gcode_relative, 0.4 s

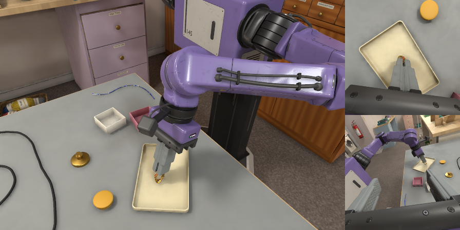R 448 -68 293, -21 93 -29, 98 19 -11, 94. L 488 346 40, 30 6 -95, 20 -98 0, 3. Camera 651 632 455, -42 -64 -64, -84 54 1

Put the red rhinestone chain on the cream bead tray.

T2 G91 G1 X-9.1 Y-1.6 Z-12.1 A0.0 B0.0 C0.0 S0.0
